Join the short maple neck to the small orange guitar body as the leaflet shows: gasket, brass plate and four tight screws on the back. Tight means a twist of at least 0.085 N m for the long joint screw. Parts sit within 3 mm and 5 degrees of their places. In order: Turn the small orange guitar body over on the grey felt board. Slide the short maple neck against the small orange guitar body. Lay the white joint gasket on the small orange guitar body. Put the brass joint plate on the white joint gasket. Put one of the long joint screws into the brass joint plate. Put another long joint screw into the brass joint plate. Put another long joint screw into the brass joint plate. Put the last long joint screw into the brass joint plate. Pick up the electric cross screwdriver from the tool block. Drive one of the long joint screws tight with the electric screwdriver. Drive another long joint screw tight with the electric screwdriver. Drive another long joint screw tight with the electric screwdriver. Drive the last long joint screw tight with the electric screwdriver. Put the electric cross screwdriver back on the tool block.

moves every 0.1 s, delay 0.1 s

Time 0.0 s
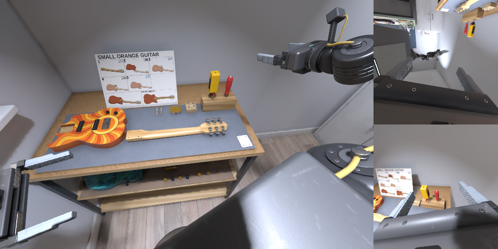C548 R570551376469529590593487536110e644526277 L443572276590507542460481590110e349572190

hold
R500498500 L500498500
R500493500e500493500 L500493500e500493500
R500485500e500485500 L500486500e500485500
R500478500e500478500 L500478500e500478500
R500472500e499474499 L500473500e500475500
R500473500e499474499 L500472500e500476500
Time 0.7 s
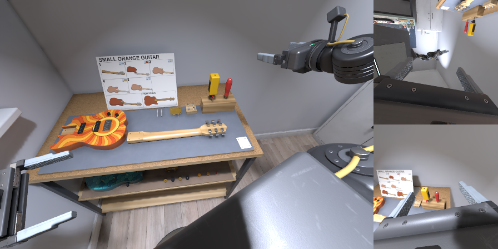C548 R570550376469529591592487536110e644526277 L443572276590507542460481590110e349572190

R500475500e500476499 L500475500e500476500
R500476500e500477500 L500476500e500477500
R500476500e500477500 L500476500e500476500
R500477500e500477500 L500477500e500477500
R500479499e500478500 L500479499e500478499
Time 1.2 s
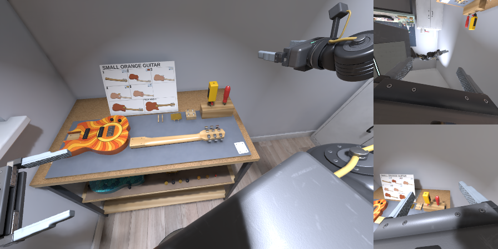C548 R570549376469529590593487536110e644524277 L443570276590507542460481590110e348570190

R500478500e500478500 L500478500e500478499
R500477500e500477500 L500477500e500477500
R500477500e500477500 L500477500e500477500
R500478500e500478500 L500479500e500478499
R500484500e501482501 L500484500e501480499
